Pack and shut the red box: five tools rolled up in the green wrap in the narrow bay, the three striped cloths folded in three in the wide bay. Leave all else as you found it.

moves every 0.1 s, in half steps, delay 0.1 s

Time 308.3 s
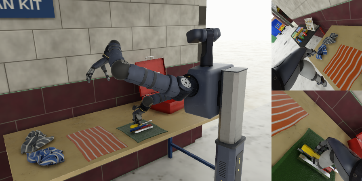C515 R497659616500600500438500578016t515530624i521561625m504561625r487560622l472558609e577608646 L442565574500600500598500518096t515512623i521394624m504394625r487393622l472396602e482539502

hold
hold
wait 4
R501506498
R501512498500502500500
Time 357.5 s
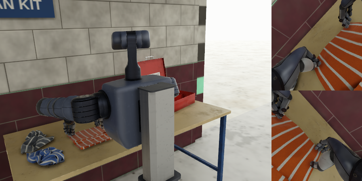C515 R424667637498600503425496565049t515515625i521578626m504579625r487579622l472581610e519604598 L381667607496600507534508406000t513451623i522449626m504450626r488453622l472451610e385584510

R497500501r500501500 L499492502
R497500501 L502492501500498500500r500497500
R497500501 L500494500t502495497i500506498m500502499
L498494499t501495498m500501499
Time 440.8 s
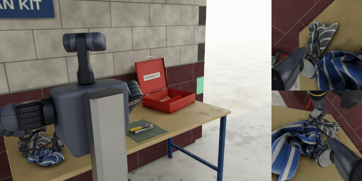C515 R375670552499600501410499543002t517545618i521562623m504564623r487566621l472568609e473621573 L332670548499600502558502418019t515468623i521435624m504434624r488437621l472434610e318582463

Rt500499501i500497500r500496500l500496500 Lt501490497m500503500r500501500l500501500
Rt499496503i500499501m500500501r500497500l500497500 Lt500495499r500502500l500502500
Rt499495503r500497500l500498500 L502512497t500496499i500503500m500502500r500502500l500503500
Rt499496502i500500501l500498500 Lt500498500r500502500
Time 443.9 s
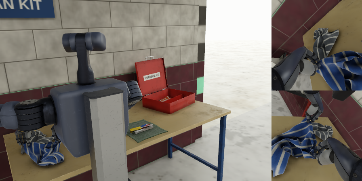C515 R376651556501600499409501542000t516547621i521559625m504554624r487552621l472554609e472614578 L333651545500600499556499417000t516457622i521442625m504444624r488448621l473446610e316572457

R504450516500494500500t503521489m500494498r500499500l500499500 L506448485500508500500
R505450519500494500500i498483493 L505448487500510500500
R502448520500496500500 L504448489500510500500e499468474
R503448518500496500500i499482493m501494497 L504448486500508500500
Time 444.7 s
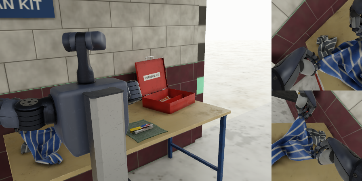C515 R378628563501600499406501535000t516548621i522558626m504553624r487551621l472553609e473601585 L335628540499600500546500411000t516457622i521442625m504444624r488448621l473446610e315562445

R499446506501500505500 L506446494505500503500
R500446504501500505500 L506446494505500503500
R500446504501500505500 L505446491505500503500
R500446504501500505500 L504446493506500501500e506482482
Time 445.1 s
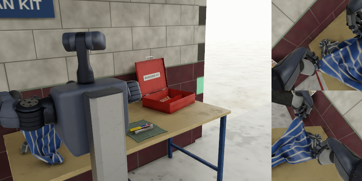C515 R377616564497600501406497535000t516548621i522558626m504553624r487550621l472553609e472596586 L336616538497600504545505411000t516457622i521442625m504444624r488448621l473446610e316559441

R498448503501500505500 L504450493503500502500e505482484
R498454503502500504500 L505456496503500502500e504484489
R500462504502500504500 L504464498
R501474503 L502474497502500501500
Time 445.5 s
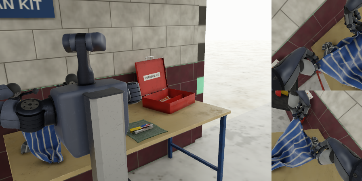C515 R377606565493600502406493535000t516548621i523558626m504553624r488550621l472553609e471591588 L337605537496600507545509411000t516457622i521442625m504444624r488448621l473446610e317555438

R501484503 L501484498t502478489
hold
L500498500
hold
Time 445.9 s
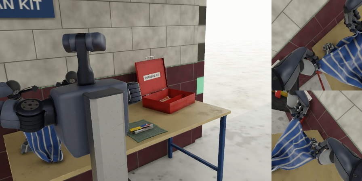C515 R377603566492600502407492535000t516548621i523558626m504553624r488550621l472553609e470589588 L337603537495600508545509411000t516457622i521442625m504444624r488448621l473446610e317554437

hold
R500500500
hold
hold
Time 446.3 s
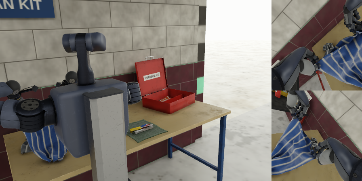C515 R377603566492600502407492535000t516548621i523558626m504553624r488550621l472553609e470589588 L337603537495600508545509411000t516457622i521442625m504444624r488448621l473446610e317554437

hold
hold
hold
hold
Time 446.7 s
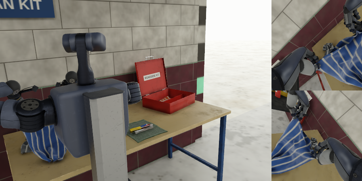C515 R377603566492600502407492535000t516548621i523558626m504553624r488550621l472553609e470589588 L337603537495600508545509411000t516457622i521442625m504444624r488448621l473446610e317554437

hold
hold
hold
hold
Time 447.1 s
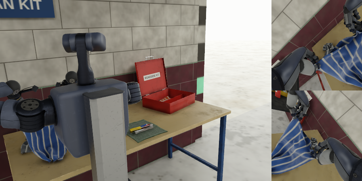C515 R377603566492600502407492535000t516548621i523558626m504553624r488550621l472553609e470589588 L337603537495600508545509411000t516457622i521442625m504444624r488448621l473446610e317554437

hold
hold
hold
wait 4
R503486499501500503500e507490504 L503486499503500502500
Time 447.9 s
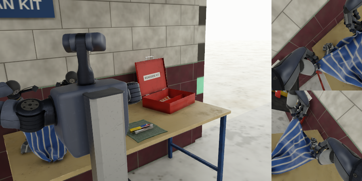C515 R377603566492600502407492535000t516548621i523558626m504553624r488550621l472553609e470589588 L337603537495600508545509411000t516457622i521442625m504444624r488448621l473446610e317554437

R508468498503500507500 L505468496505500503500
R511454497505500508500 L507454492507500504500
R514446497502500508500 L506446490507500504500
R513442498502500508500 L505442491510500503500
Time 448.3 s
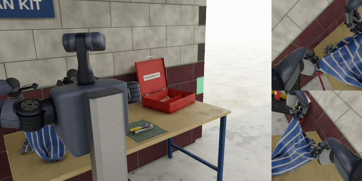C515 R378597566489599504407488534000t516548621i523558626m504553624r488550621l472553609e471586589 L338597536494599511545513412000t516457622i521442625m504444624r488448621l473446610e318553435

R513442498504500509500 L507444492510500503500
R513444498504500509500l501499500 L506444494509500505500
R512444500504500509500 L505442496509500505500
R510442503504500509500 L505442499509500505500
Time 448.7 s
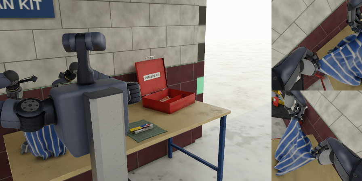C515 R380585565482598507408481534000t516548621i523558626m504553624r488550621l472553609e473581590 L339584535490598518544521413000t516457622i521442625m504444624r488448621l473446610e319551432

R509442505503500511500 L503444502509500505500t502478489e507480497
R508444510503500511500 L503444507509500505500m500507497e505478499
R506444513503500511500 L506444510509500505500e504480505
R504446516504500509500 L506446513511500504500r500501500e505482508
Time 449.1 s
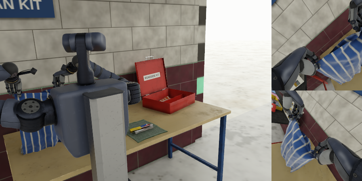C515 R382572566474596509410473533000t516548621i523558626m504552624r488550621l473552609e474576591 L339572535487596525544528415000t516457622i521442625m504444624r488448621l473446610e320547431

R506446517506500510500 L505446515511500504500m501507497
R509452520505500512500 L506452517509500505500
R515462525504500509500 L512462523507500504500
R522474534501500505500e532490505 L520474533505500503500
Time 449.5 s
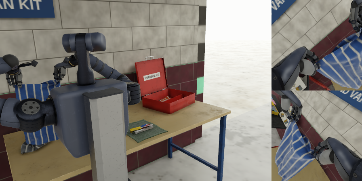C515 R383560570467594512412465532000t516548621i523558626m504552624r488550621l473552609e475572592 L341560539483593532542536417000t516457622i521442625m504445624r488448621l473446610e321543434

R527484541e536498505 L528486540
R531494546e537504504 L531494546
R532498547 L531498549
R532498547 L532498547
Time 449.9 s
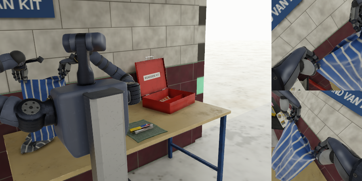C515 R389556579465593513413462532000t516548621i523558626m504552624r488550621l473552609e483572593 L346556547482592534542538418000t516457622i521442625m504445624r488448621l473446610e322538443

R532500547 L533500545
R534498548 L532498547e515476553
R534498548 L532500547e518478552
R534498548 L534498548e520480552
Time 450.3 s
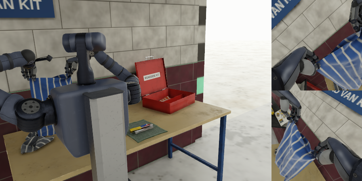C515 R396556589464593513413462532000t516548621i523558626m504552624r488550621l473552609e492574593 L353556558482592534542538418000t516457622i521442625m504445624r488448621l473446610e325532455

R532500547 L534500548e520484552
R532498547 L532498547e520486552
R533498545 L531498546e523486551
R534498548 L532498547
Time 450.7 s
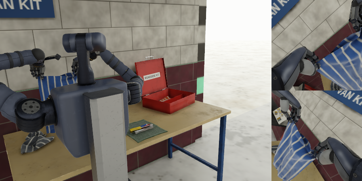C515 R403556600464593513413462532000t516548621i523558626m504552624r488550621l473552609e499576592 L360556568482592534542538418000t516457622i521442625m504445624r488448621l473446610e330529467

R534498548 L534500548
R532498547 L532498547
R532498547 L531498546
R529500541 L529498541
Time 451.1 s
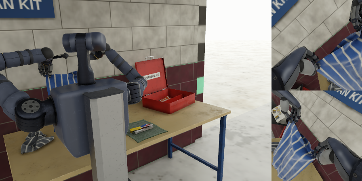C515 R411555610464593513413462532000t516548621i523558626m504552624r488550621l473552609e505577591 L367556579482593533542538418000t516457622i521442625m504445624r488448621l473446610e335527479

R525500536 L526500534
R519498527 L520500526e521494524
R513498517 L512500519e514494515
R507498509 L505498508e508498507
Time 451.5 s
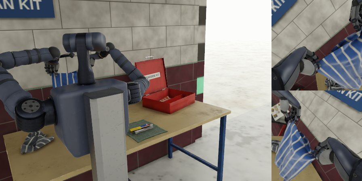C515 R416555618464593512413462532000t516548621i523558626m504552624r487550621l473552609e508577591 L373556587482592533542538418000t516457622i521442625m504445624r488448621l473446610e341526486

L502500501e502500501
hold
R499500497
hold
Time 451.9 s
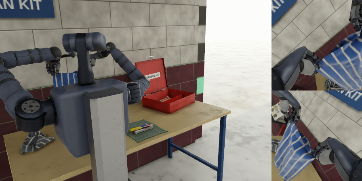C515 R417555620464593513413462532000t516548621i523558626m504552624r488550621l473552609e508577591 L374556588482592534542538418000t516457622i521442625m504445624r488448621l473446610e342525488

hold
hold
hold
hold
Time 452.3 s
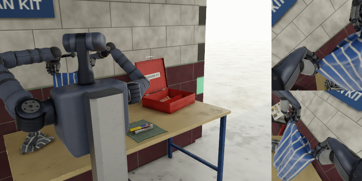C515 R417555619464593513413462532000t516548621i523558626m504552624r488550621l473552609e508577591 L374556588482592534542538418000t516457622i521442625m504445624r488448621l473446610e342525487

hold
hold
hold
hold
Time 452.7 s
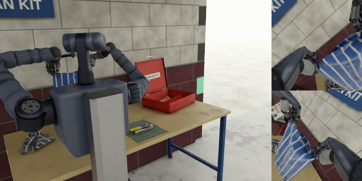C515 R417555619464593513413462532000t516548621i523558626m504552624r488550621l473552609e508577591 L374556588482592534542538418000t516457622i521442625m504445624r488448621l473446610e342525487

hold
hold
hold
hold
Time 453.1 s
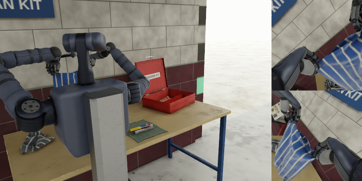C515 R417555619464593513413462532000t516548621i523558626m504552624r488550621l473552609e508577591 L374556588482592534542538418000t516457622i521442625m504445624r488448621l473446610e342525487

hold
hold
hold
hold
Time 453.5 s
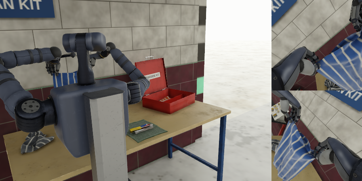C515 R417555619464593513413462532000t516548621i523558626m504552624r488550621l473552609e508577591 L374556588482592534542538418000t516457622i521442625m504445624r488448621l473446610e342525487

hold
hold
hold
R493502512 L491502511
R485506526 L481504524
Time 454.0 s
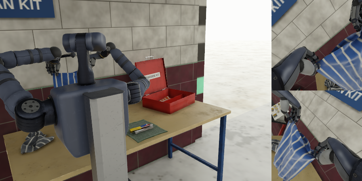C515 R417555620464593513413462532000t516548621i523558626m504552624r488550621l473552609e508577591 L374556588482592534542538418000t516457622i521442625m504445624r488448621l473446610e342525487

R476510537 L472508535
R472510544 L467510541
R470510547 L465510544
R471510545 L466508542503502499500e501514517
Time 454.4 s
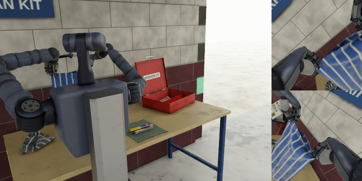C515 R412557628465593512413462532000t516548621i523559626m504552624r488550621l473552609e503577592 L368558596482593533542538418000t516457622i521442625m504445624r488448621l473446610e342528491

R471510545502502501500 L466508542e504514516
R471510545 L464508541e507516520
R472512544502500501500 L466510542
R474514543 L467512541
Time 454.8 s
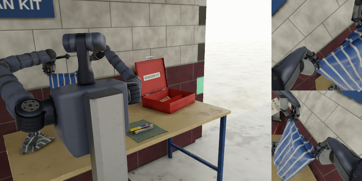C515 R405560638464593513413462532000t516548621i523559626m504552624r488550621l473552609e495576593 L360559606483592534541538417000t517457622i521441625m504445624r488448621l473446610e343532495

R479524536 L473522533
R486534524 L482532522
R493544512 L488542512
R500548500 L496548502
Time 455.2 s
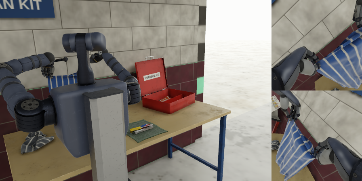C515 R401566645464592513413462532000t516549621i523559626m504552624r488550621l473552609e490576593 L355565612483592535541539418000t517457622i521441625m504445624r488448621l473446610e344537499

R509544489 L506544490e489510496
R518536478 L516536477e488500488
R525528466499500497500 L523528465498500499500
R532524458 L527524458
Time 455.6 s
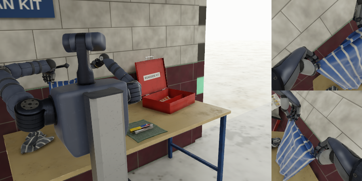C515 R403575642464592513413462532000t516549621i523559626m504552624r488550621l473552609e494583592 L357575610483592535541539418000t517457622i521441625m504445624r488448621l473446610e342539499

R529524459499500497500e549516492 L526524460497500498500
R527530462498500496500 L527530462
R526534464497500493500 L525536466495500497500
R525538466 L524538468495500497500
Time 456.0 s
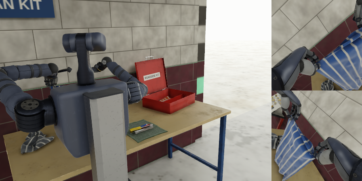C515 R409581633467593513412464533000t516549621i523559626m504552624r488550621l473552609e504587590 L363581601484593533542537417000t517457622i521441625m504445624r488448621l473446610e339540495

R524538468498500496500 L524538468495500497500e494502494
R525536466499500495500 L523538465494500499500
R525536466499500495500 L523536465494500499500
R525538466497498493500 L523538465495500497500
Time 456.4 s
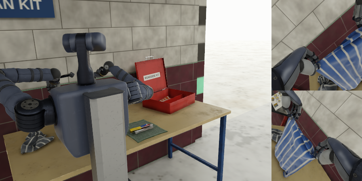C515 R414590626470595512411468533000t516549621i523559626m504552624r488550621l473552609e513591587 L368589594485594529542533415000t517457622i521441625m504445624r488448621l473446610e337541494

R524538468 L522538467495500497500
R524538468498500496500 L524538468495500497500
R525538466499500495500 L524538468495500497500e497506501
R525536466499500495500 L523538465l500501500e499506502
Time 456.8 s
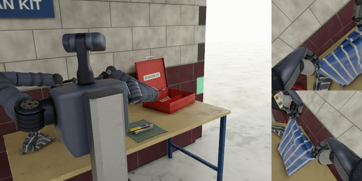C515 R420598619473596510410471533000t516549621i523559626m504552624r488550621l473552609e521593583 L374598586488596526543529414000t517457622i521441625m504445624r488448621l473446610e335544494

R525536466497500493500 L523538465496500500500
R524538468 L522538467495500497500
R524538468498500496500 L524538468495500497500
R524538468499500495500 L524538468495500497500
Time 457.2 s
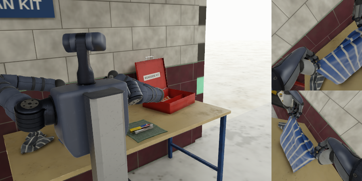C515 R425606611477597509409475534000t516549621i523559626m504552624r488550621l473552609e529594579 L379606579489597523544526414000t517457622i521441625m504445624r488448621l473447610e335546494

R524538468499500495500 L525538466494500499500
R525538466499500495500 L523536465494500499500t502477489e503506507
R525538466497500493500 L523538465495500497500
R524536468 L524538468495500497500i499518493
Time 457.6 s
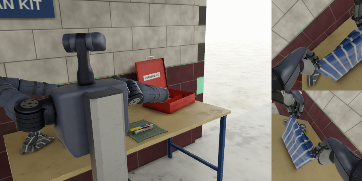C515 R430615604480598508408479534000t516549621i523559626m504552624r488550621l473552609e537593575 L384614571490598519544522413000t517456622i521441625m504445624r488448621l473447610e335549496

R524538468498500496500 L524538468495500497500
R524538468499500495500 L522538467497500498500
R525538466499500495500 L523538465497500498500
R525538466499500495500 L524538468495500497500m501507497r500501500e508516514
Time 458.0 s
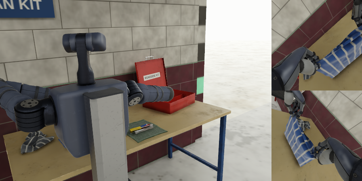C515 R436623596484598507408482534000t516549621i523559626m504552624r488550621l473552609e543590571 L389623564492598516544518412000t518456622i523441626m504445624r488448621l473447610e335554498

R524536468499500495500 L524538468495500497500
R524536468498500496500 L524538468494500499500
R524538468498500496500 L525538466494500499500
R522538467499500495500 L522536467497500498500m500507497
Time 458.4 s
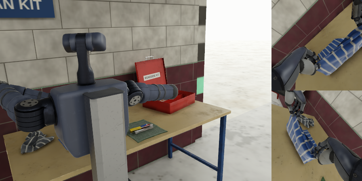C515 R441631589487599505407486535000t516549621i523559626m504552624r488550621l473552609e548586567 L395631557494599512544514412000t518456622i523441626m505445624r488449621l473447610e337558501

R520534470499500495500 L521534468497500498500
R518528474498500496500 L518528474497500498500e509516512
R514522480498500496500 L514522480497500498500
R510514487 L508516486
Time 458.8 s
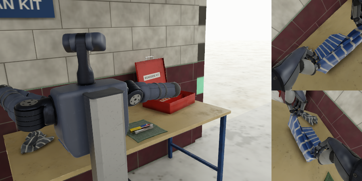C515 R445638583490599504407489535000t516549621i523559626m504552624r488550621l473552609e552583564 L399638550495599510545511411000t518457622i523441626m505445625r488449621l473447610e339563504

R506508494 L504508493
hold
hold
hold
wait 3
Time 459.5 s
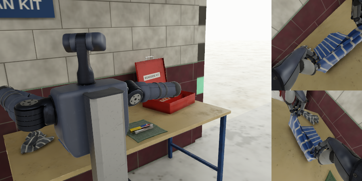C515 R446640581491600503407490535000t516549621i523559626m504553624r488550621l473552609e552582564 L400640549496599510545511411000t518457622i523441626m505445625r488449621l473447610e340565505

R501506494499500497500 L501506494497500498500
R504512486497500493500 L503512488493500496500
R505518480496500491500 L506518482491500495500
R505522480497500489500 L507522481489500496500
R501524487495500485500 L501524487485500494500
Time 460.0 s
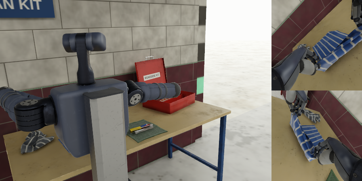C515 R447642579495600502406494535000t516549621i523559626m504553624r488550621l473552609e552584564 L401642547498600505545506411000t518457622i523441626m505445625r488449621l473447610e339566505

R495522497494500483500 L496524500485500491500
R487520511493500480500 L488522512483500490500
R482520522493500480500 L482520522482500492500
R480520525493500480500 L479518527482500492500e493496491
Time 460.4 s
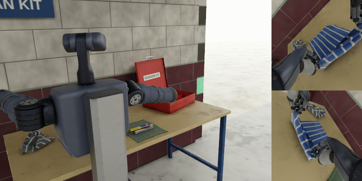C515 R446647578507600497407508535000t516549621i523559626m504553624r488550621l473552609e546593567 L401647546504600494545493411000t518457622i523442626m505445625r488449621l473447610e338569503

R480518525494500483500e448538525 L479518527485500491500t501476488e496496495
R480516525494500483500e449530523 L479516527485500491500
R479518527496500484500e448526520 L479518527484500493500i497519493m500507497
R480520525495500485500 L480520525485500494500l500501500
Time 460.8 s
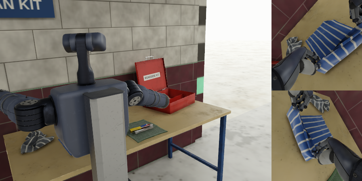C515 R443651583521597492409522534000t516549621i523559626m504553624r488550621l473552609e535602572 L397651551510598481544478413000t518457622i523442626m505445625r488449621l473447610e336569502

R481520524497500486500 L483520525490500494500
R482522522497500489500 L483520525491500495500m500508496r500501500
R484522523498500492500 L481522524490500497500t500475487
R484522523498500492500 L482524522492500498500
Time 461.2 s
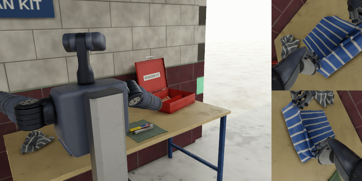C515 R439656589531595489411533533000t516549620i523559626m504553624r488550621l473552609e525607576 L393655557515595472543468415000t519457623i524443626m504446625r488450621l473448610e337571502

R482524522498500492500 L482524522493500496500m501507497l500501500
R484524523498500492500 L482524522493500496500
R485524521498500492500 L485524521493500496500
R487522518498500492500 L486522520495500497500i495519492
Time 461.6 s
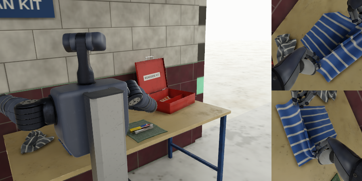C515 R435661594536592486414539532000t516549620i523559626m504553624r488550621l473552609e517610577 L389661562518592466541461418000t519457623i524443626m504446624r488450621l473448610e338575504

R488518516499500495500 L488518516495500497500t500474487
R493514512499500497500 L491514511
R495510509499500497500 L493510508497500501500
R498506503 L496506502t501477488m500506497
